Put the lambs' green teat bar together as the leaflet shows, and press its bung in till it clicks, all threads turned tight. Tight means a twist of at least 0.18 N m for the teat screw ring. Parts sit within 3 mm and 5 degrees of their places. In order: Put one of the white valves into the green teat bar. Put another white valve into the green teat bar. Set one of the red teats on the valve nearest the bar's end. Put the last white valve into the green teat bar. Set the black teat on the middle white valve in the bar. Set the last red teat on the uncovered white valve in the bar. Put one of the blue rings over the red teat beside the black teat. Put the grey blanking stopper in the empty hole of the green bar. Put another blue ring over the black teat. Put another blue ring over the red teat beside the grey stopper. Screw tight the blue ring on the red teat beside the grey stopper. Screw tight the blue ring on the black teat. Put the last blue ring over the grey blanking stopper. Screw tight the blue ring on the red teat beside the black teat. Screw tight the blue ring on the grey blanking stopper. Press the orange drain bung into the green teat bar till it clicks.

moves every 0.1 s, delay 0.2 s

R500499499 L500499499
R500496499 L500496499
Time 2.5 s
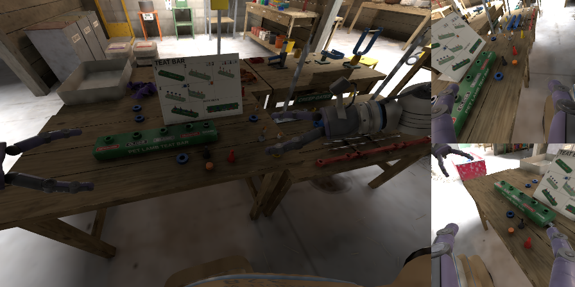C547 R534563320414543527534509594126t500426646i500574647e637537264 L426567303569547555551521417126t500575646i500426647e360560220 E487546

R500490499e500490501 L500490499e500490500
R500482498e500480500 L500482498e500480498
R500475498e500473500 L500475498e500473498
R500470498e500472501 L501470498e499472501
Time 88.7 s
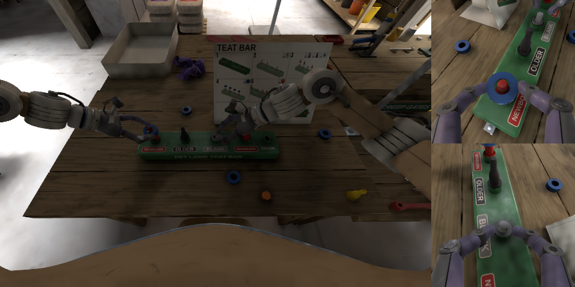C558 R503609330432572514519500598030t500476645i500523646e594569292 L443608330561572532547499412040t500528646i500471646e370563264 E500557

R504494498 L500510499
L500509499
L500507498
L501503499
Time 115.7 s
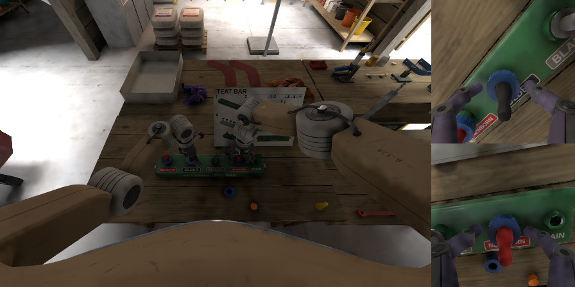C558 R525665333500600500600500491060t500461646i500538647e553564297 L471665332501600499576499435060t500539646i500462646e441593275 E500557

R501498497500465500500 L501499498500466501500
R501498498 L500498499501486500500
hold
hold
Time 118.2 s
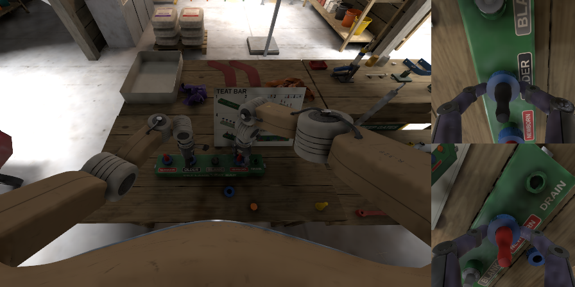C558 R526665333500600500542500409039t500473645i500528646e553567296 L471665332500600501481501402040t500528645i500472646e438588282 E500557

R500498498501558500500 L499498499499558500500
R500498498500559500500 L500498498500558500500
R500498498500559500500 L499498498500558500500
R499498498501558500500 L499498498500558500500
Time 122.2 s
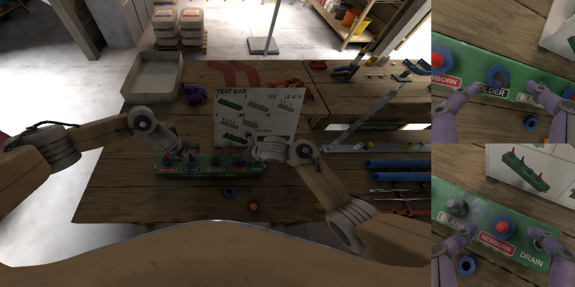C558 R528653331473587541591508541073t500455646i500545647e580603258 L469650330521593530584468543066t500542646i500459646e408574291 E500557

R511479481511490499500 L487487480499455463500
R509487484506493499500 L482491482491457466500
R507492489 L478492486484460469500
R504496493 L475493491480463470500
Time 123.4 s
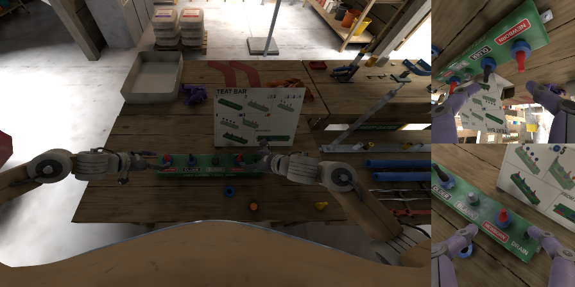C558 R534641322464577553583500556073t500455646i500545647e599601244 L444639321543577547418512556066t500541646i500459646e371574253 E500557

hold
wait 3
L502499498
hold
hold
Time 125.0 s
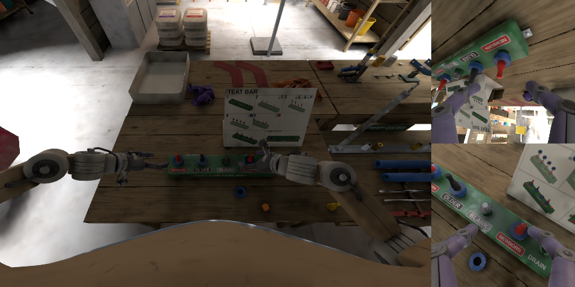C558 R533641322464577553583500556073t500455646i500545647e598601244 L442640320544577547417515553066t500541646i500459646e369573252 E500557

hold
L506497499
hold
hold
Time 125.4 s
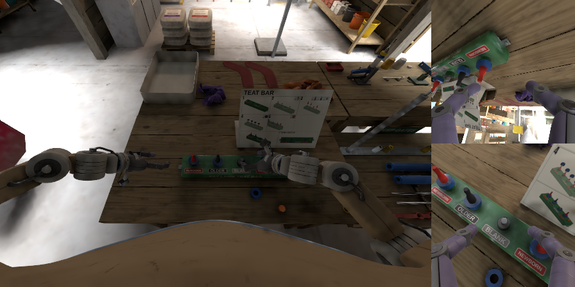C558 R535641322464577553583500556073t500455646i500545647e602601244 L445640320544577547417515553066t500541646i500459646e372574253 E500557

hold
hold
hold
hold
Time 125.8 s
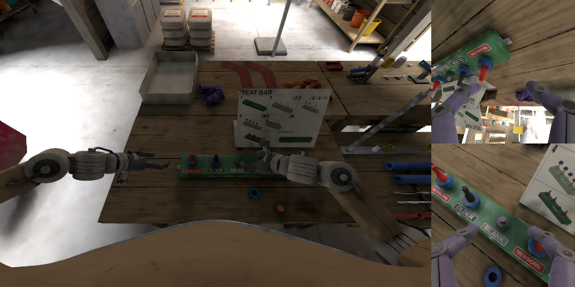C558 R533641322464577553583501556073t500455646i500545647e599601244 L443640321544577547416515553066t500541646i500459646e370574253 E500557

R504502495 L502489499492486492500t500498500i500502500
R505505490500499500500 L501480499484471483500t500497500i500503500
R507508485 L500475499479462477500t500493499i500511499
R509510482500499500500 L500477499477460475500t500496500i500504500
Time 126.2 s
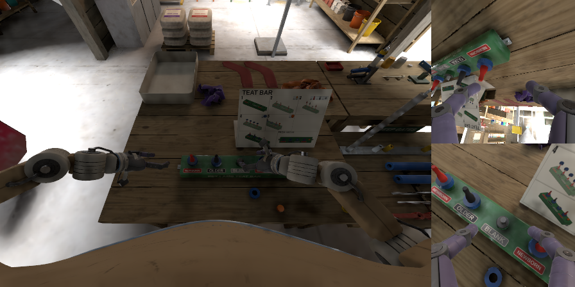C558 R534641322464577553583501556073t500455646i500545647e599601244 L443639320544577547414520547066t500541646i500459646e370574253 E500557

R511512479501499500500 L501480499476459474500t500495500i500505500
R512514477501498500500 L501484499477459474500t500496501i500504501
R512515476 L501490499477459475500t500499500i500501500
R512515476500498500500 L500495499476459475500t500490498i500515497
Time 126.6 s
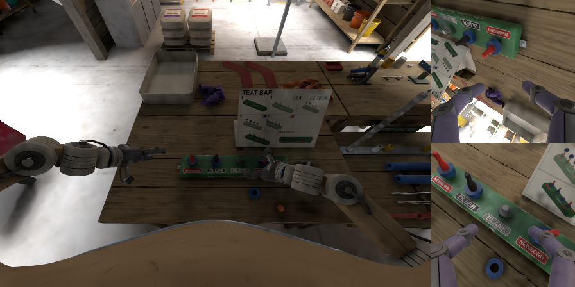C558 R537646315463577553582500557073t500455646i500545647e603600236 L443630320544577547418555487053t500535646i500466646e369571254 E500557

R512515476 L501500499476459475500t500499500i500501500
R512515476500498500500 L500504499477459475500t500492499i500512498
R512515476 L500510499477459475500t500503501i500495501
R511515477501499500500 L500514498477459475500i500495501
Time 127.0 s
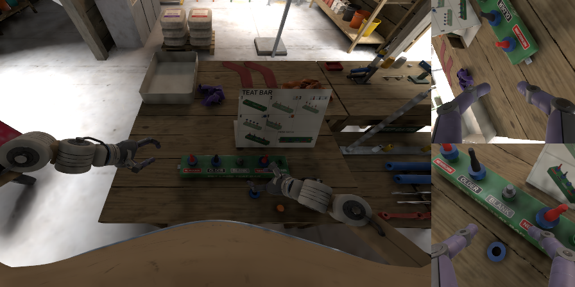C558 R542652306462577552581500559073t500455646i500545647e608597226 L443628321544577547464562431037t500528645i500475645e369572254 E500557

R509516480501499500500 L500519498476458474500
R507516485500498500500 L500522499477459475500
R503514491 L500523499479461476500
R500511497 L500521499482466480500e507512491
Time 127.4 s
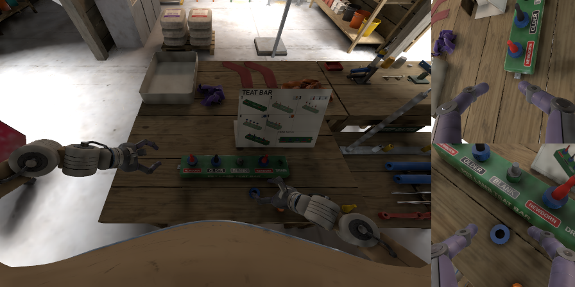C558 R546659297461576551579500561073t500455646i500545647e610594218 L443633320544577547530536412043t500530646i500471646e371576251 E500557

R498505499 L500512499489479488500
R499501499
L500499498499499499500
hold
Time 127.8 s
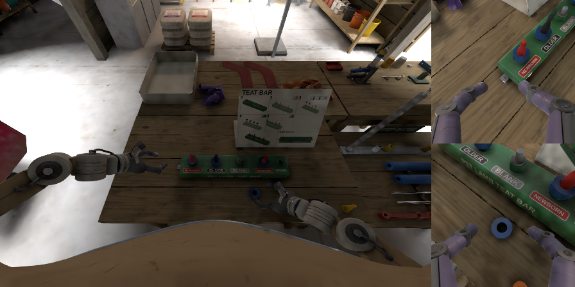C558 R546664295460576551579500562073t500455646i500545647e609594217 L443642321543577547573501431045t500531646i500470646e374581248 E500557

hold
hold
hold
R498509502t500505500i500495500
R496521505
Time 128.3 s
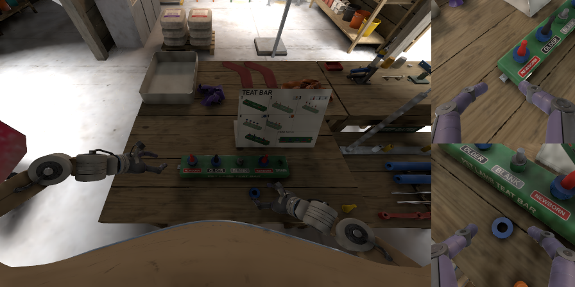C558 R546664295460577550579500562073t500455646i500545647e609594216 L443642320544577547573500432045t500531646i500470646e373581248 E500557

R494529507t500505500i500495500
R494530508t500505500i500495500e483512512
R495526505t500505500i500495500e486510511
R497520503t500505500i500495500e490507508
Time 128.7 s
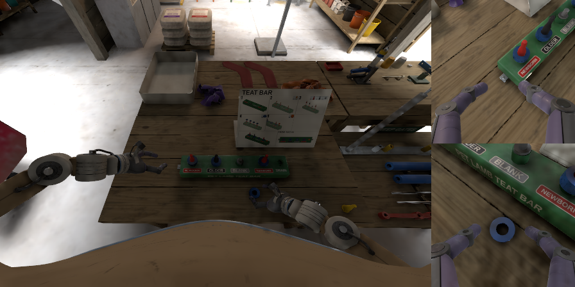C558 R544673298460576550579500562063t500460646i500540647e605598218 L443642320544577547573500432045t500531646i500470646e374581248 E500557

R499511500t500505500i500495500
Rt500505500i500495500
Rt500505500i500495500
Rt500505500i500495500
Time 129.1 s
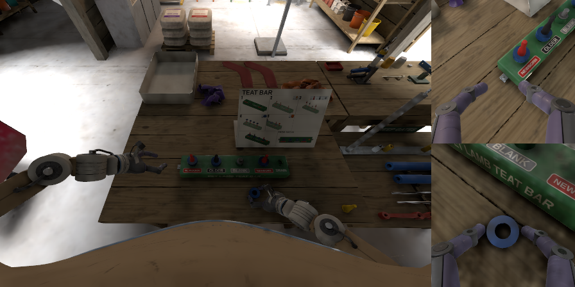C558 R543680299460577550579500562051t500466646i500534647e601601222 L443642320544577547573500432045t500531646i500470646e374581247 E500557

Rt500505500i500495500
R500497500t500501500i500499500
R499488502t500504499i500493498
R498477506t500507498i500487497
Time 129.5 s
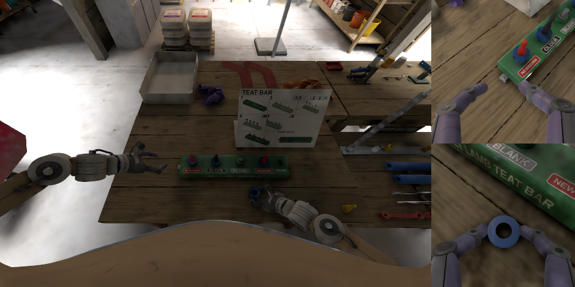C558 R543680299460577550579500562043t500471646i500530647e600601222 L443642320544577547573500432045t500531646i500470646e374581247 E500557

R494468514t500510497i500484496
R489464524500499500500t500510497
R486464532t500511497i500484496
R484466535501499500500
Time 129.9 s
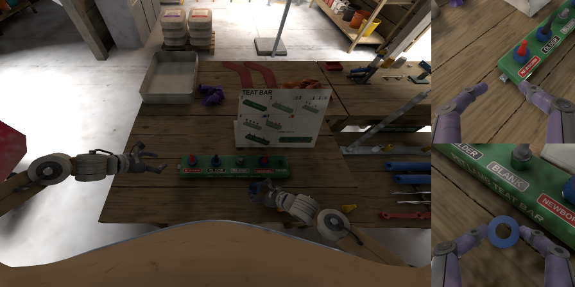C558 R541671303460577551579500562040t500472646i500529647e602600223 L443642320544577547573500432045t500531646i500470646e373581248 E500557

R484468536501499500500
R483470537500498500500
R483476536e486502542
R484484532
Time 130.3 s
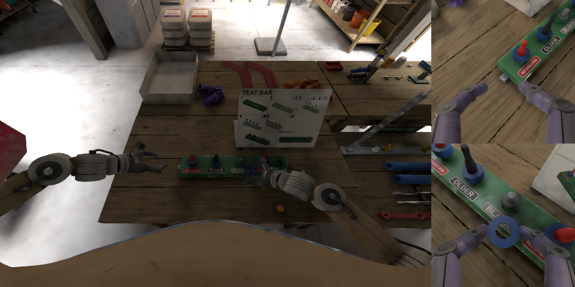C558 R535657318460576550578499563040t500472646i500529647e599602234 L443642320544577547573500432045t500531646i500470646e374581247 E500557

R487497524
R491507516
R495508507
hold
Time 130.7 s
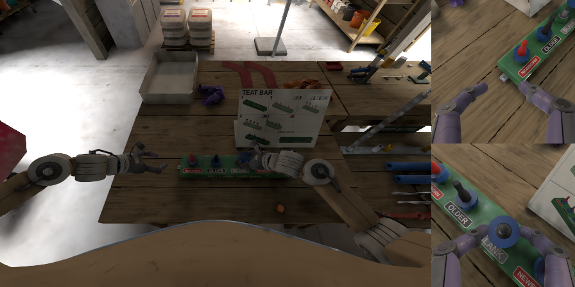C558 R529654330459577549577500564040t500472646i500529647e593603248 L443642320544577547573500432045t500531646i500470646e374581247 E500557

hold
hold
hold
R501502499
R501505499
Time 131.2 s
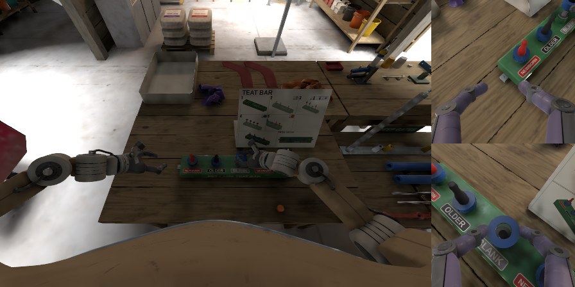C558 R527655331459577550577500564040t500472646i500529647e591603249 L443642320544577547573500432045t500531646i500470646e373581247 E500557

R500509498
R500511498
R501512499
R501512499
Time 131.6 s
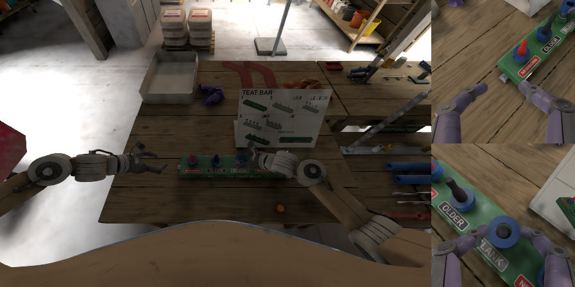C558 R527658331459577549577500564040t500472646i500529647e591603249 L443642320544577547573500432045t500531646i500470646e374581247 E500557

R500511499
R500509499
R501504499
hold
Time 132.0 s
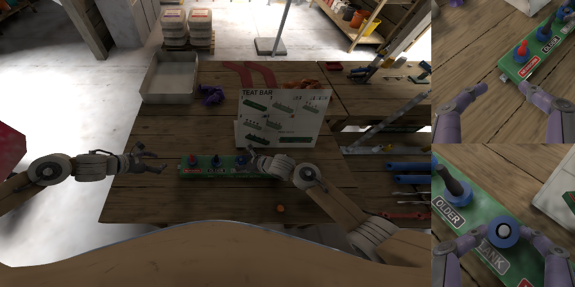C558 R527663331459577550577500564040t500472646i500529647e590604249 L443642320544577547573500432045t500531646i500470646e374581247 E500557

hold
L513502501500498500500t500506500i500494500
L527506503501495500500t500510500i500490500
L541511504501493500500
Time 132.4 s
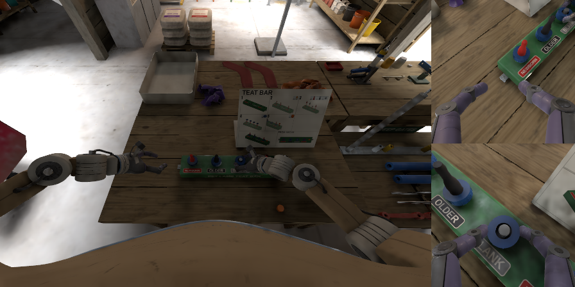C558 R527664331459576550577500564040t500472646i500529646e589604249 L443642320544577547573500432045t500531646i500469646e374581247 E500557

L545514505500492501500
L542516506500493501500
L533517508500494500500
L523518508
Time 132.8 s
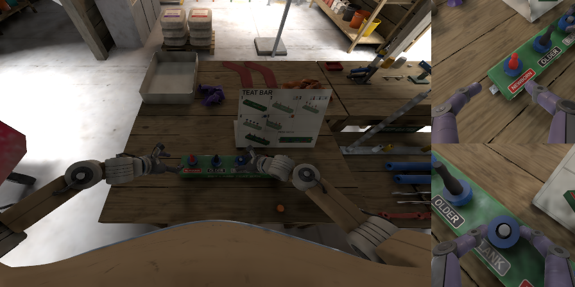C558 R527664331459576550577500564040t500472646i500529646e589604249 L459647323539577551580500439063t500540646i500460646e385592249 E500557

L517519509501499500500
L512520510
L509520511
L508519510e514503510
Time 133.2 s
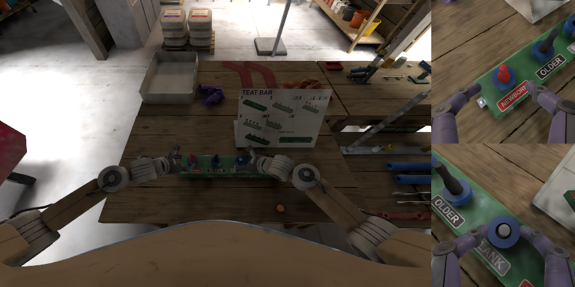C558 R527664331459576550577500564040t500472646i500529646e589604249 L468656327537577553582500442064t500541646i500460646e397599251 E500557

L507517509e513502510
L504510505e508501507
L502503501
hold
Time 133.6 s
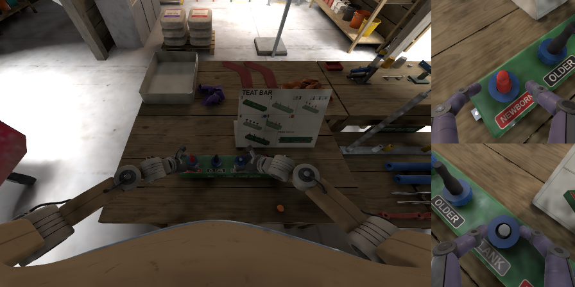C558 R527664331459576550577500564040t500472646i500529646e589604249 L471664331537576553582500442064t500541646i500460646e402600254 E500557

hold
R501500499500501499500t500508498i500488497 L501499500495500504500t500499500i500501500
R501500499500502499500t500503499i500496499 L501498500488499507500t500495500i500508500
Rt500499500i500501500 L502497502481496511500t500499500i500501500
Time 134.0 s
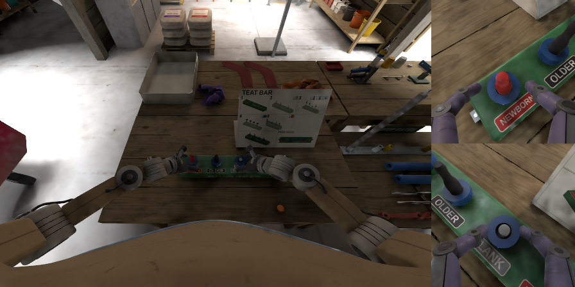C558 R527664331459576550577500564040t500472646i500529646e589604249 L471664331537577553582500442064t500541646i500460646e403600255 E500557

Rt500497500i500503500 L502497503475492513500t500493499i500510499
R500500500495499496500t500495500i500505500 L502496505471485514500t500501500i500498500e567491540
R500499501490497492500t500490500i500509500 L503497503471478513500e571484537
R498497502485493484500t500492500i500507500 L504498500473472511500e562481530
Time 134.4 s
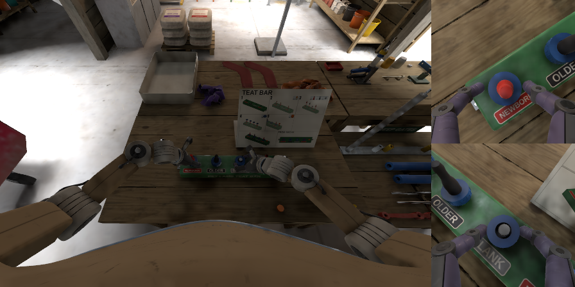C558 R527665331460577550578500563045t500469646i500531646e589604248 L471664332521593531586498449052t500536645i500467646e414600265 E500557

R498497502482488478500t500496500i500504500 L503498498479470509500
R497496503481480474500i500501500 L501498496488479506500
R496496502482471473500 L500498497495491504500
R495496501484461476500
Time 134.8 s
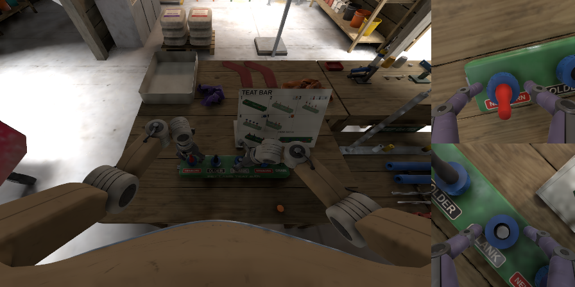C558 R527665331476593528569496572060t500461646i500538646e580602261 L471664332502600502599499486059t500539646i500462646e437593276 E500557

R496496500486453481500
R499497499492446488500 L499498499501500500500
R501497498497442495500
R502498498499441499500 L500498498
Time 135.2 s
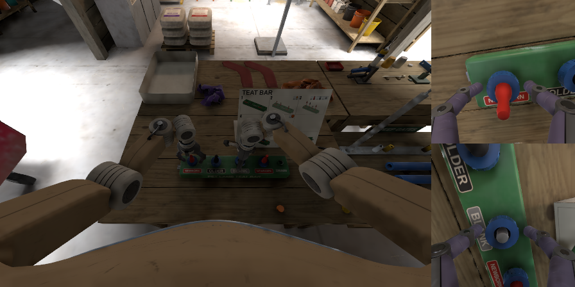C558 R526665331498600502518499598060t500461646i500538646e564587283 L472664331499600499599501489060t500539646i500462646e440592277 E500557

R502498498500442500500
R500498498500442500500
R500498498500441500500
R500498498500440500500
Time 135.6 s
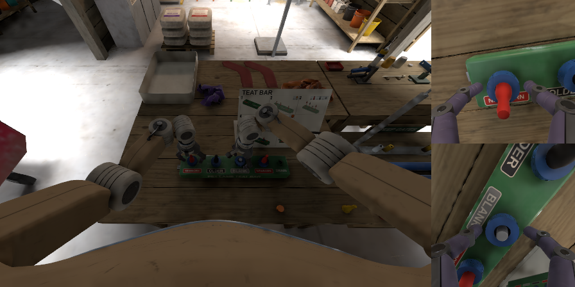C558 R527664332500600500440500580060t500461646i500538646e561580290 L472664331499600500599501489060t500539646i500462646e440592277 E500557

R500498498500441500500
R500497498500442500500
R500498498500441500500
R500498498500441500500
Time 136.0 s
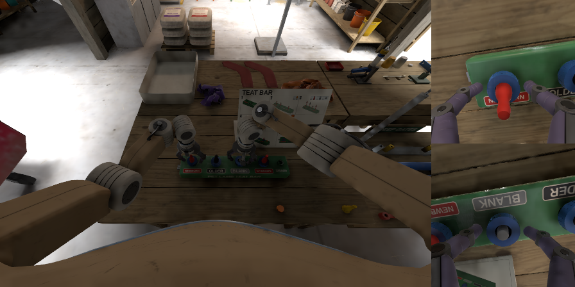C558 R527664331500600500400500509060t500461646i500538646e560576292 L472664331499600500599501489060t500539646i500462646e440592277 E500557

R500498498500441500500
R500498498500440500500
R501498498500441500500
R501498498500441500500
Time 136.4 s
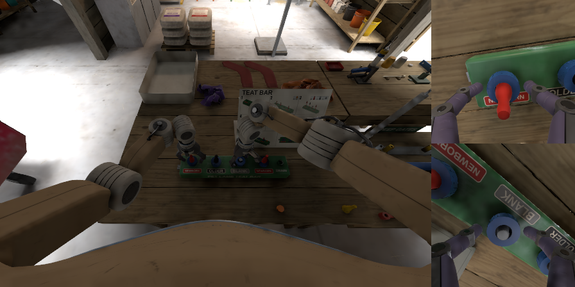C558 R527664331500600500426500433060t500461646i500538646e559573294 L472664331499600500599501489060t500539646i500462646e440592277 E500557

R500498498500442500500
R500498498500441500500
R500497498501441500500
R500498497501442500500
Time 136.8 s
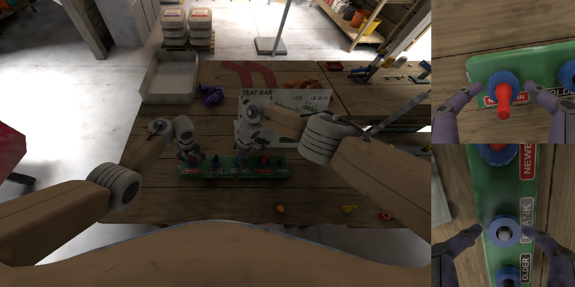C558 R527665332500600499500499400060t500461646i500538646e558570295 L472664331499600500599501489060t500539646i500462646e440592277 E500557

R501498497500441500500
R501498498500442500500
R500498498500442500500
R500498498500441500500
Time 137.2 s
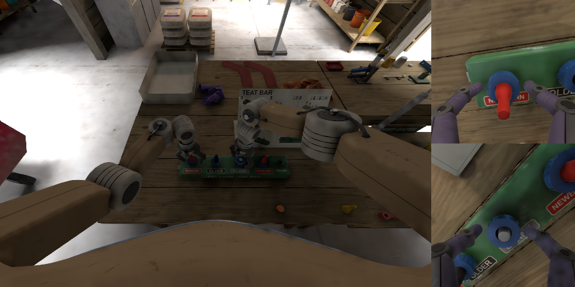C558 R527664331500600500573500432060t500461646i500538646e557567297 L472664331499600500599501489060t500539646i500462646e440592277 E500557

R500498498500441500500
R501498498500440500500
R501498497500445500500
R501498498500465500500
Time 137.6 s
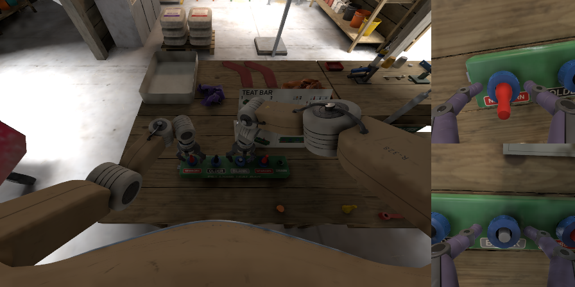C558 R527664331500600500600500509060t500461646i500538646e556564298 L472664331499600500599501489060t500539646i500462646e440592277 E500557

R501498498500485500500
hold
hold
hold
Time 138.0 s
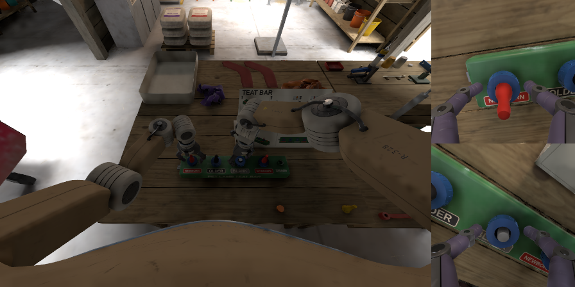C558 R527664331501600500587500549060t500461646i500538646e556561299 L472664331499600500599501489060t500539646i500462646e440592277 E500557

hold
hold
R500498497 L499498499
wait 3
R501498499500501500500t500505500i500495500 L500498498500501500500t500495500i500505500
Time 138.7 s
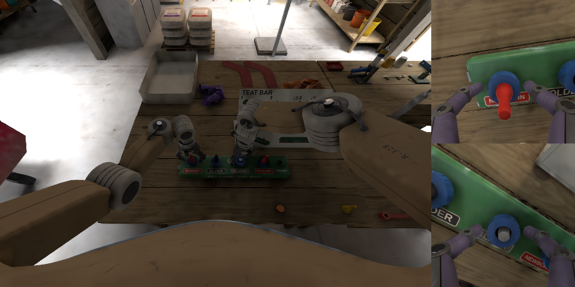C558 R527664331501600500587500549060t500461646i500538646e556561299 L472664332499600500599501489060t500539646i500462646e440592277 E500557

R501498499500502500500 L500498498500502500500
Rt500505500i500495500 Lt500495500i500505500
Rt500505500i500495500 Lt500495500i500505500
Rt500505500i500495500 Lt500495500i500505500
Rt500505500i500495500 Lt500495500i500505500
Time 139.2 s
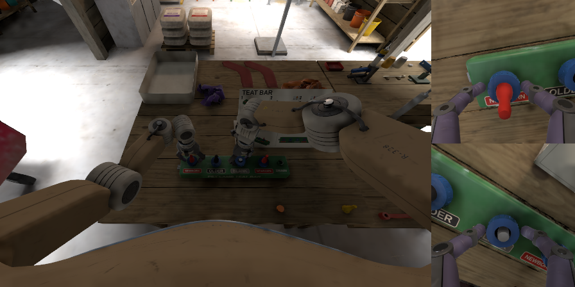C558 R527664331500600500588500547050t500466646i500533647e556561299 L472664331499600500599501487050t500533646i500467647e440592277 E500557

Rt500499500i500495500 Lt500501500i500505500
Rt500501500i500499500 Lt500501500i500505500
Rt500510497i500486496 Lt500490498i500512497
R500499498501504500500t500520494i500474491 L500499498500504500500t500480494i500524491
R500499498501523500500t500525491i500466485 L500499498500523500500t500473490i500533485
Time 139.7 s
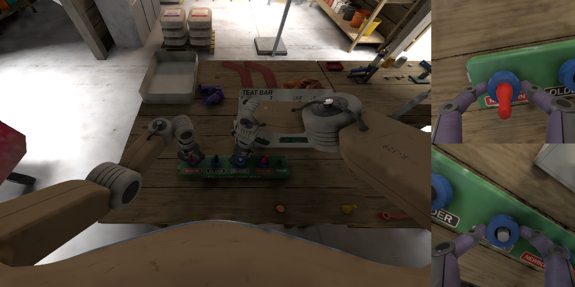C558 R527664331501600500588500547043t500469646i500529647e556561299 L471664331499600500599501487043t500532646i500472647e440592277 E500557

R501498498500544500500t500524492i500466486 L500498498500544500500t500475491i500533486
R501498498500556500500t500524492i500465486 L500498498500556500500t500475491i500534485
R501498498500558500500 L499498498500557499500e496482520
R501498498500558500500 L499498498499557499500
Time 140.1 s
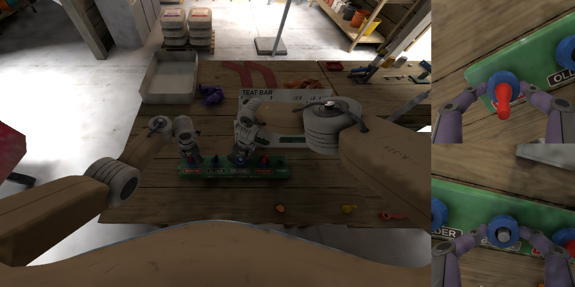C558 R527664331500600500600500509039t500472645i500528646e556563299 L472664331499600500586501449039t500529645i500473646e439590279 E500557

R500498498500558500500 L499498498499557500500
R500498498500557500500 L499498498500558500500
R500498498501558500500 L499498498500559500500
R500498498501558500500 L499498498500557500500
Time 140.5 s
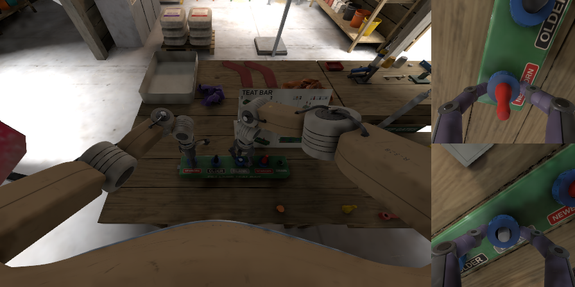C558 R527664331500600499574499433039t500472645i500528646e557566297 L472664331500600500521500402039t500529645i500473646e437584286 E500557

R500498498500559500500 L498498499500558500500
R500498498500558500500 L498498499500558500500
R499498498500559500500 L498498499500559500500
R499498498500559500500 L498498499500559500500
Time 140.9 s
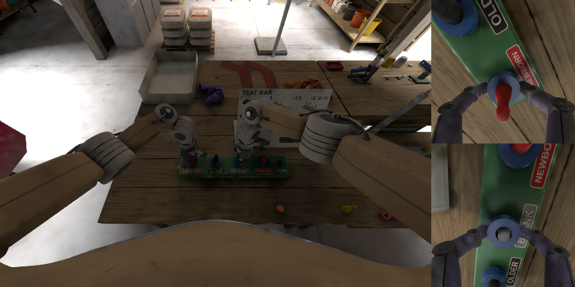C558 R527665331500600499502499400039t500473645i500528646e557569296 L472664331500600500444500417039t500529645i500473646e437580289 E500557

R499498499500559500500 L498498499500558500500
R499498499500559500500 L498498499500558500500
R499498499501558500500 L499498500500558500500
R499498499501558500500 L499498500500558500500
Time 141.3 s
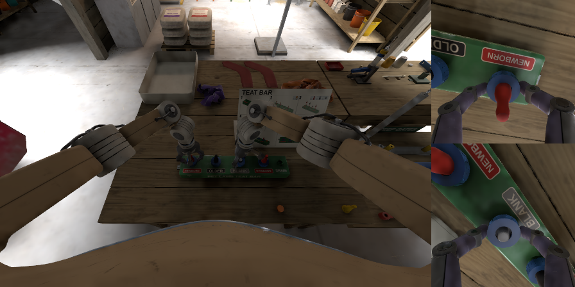C558 R527665331500600499428499431039t500473645i500528646e558572295 L472665331501600500401501485039t500528645i500473646e438576292 E500557

R500498500501559500500 L499498500501559500500
R500498500500558500500 L499498500501558500500
R500498500500558500500 L500498500501558500500
R500498500500559500500 L500498499501559500500
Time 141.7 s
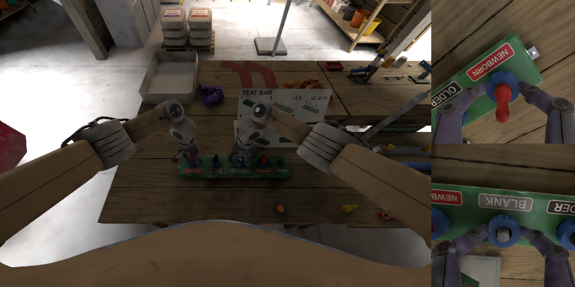C558 R527665331500600500400500505039t500473645i500528646e559575293 L471665331500600499422501562039t500528645i500472646e440573294 E500557

R500498500501558499500 L500498499501558500500
R500498500501558499500 L500498499500557500500
R501498500501559500500 L500498499500559500500
R501498500501559500500 L500498499501559500500
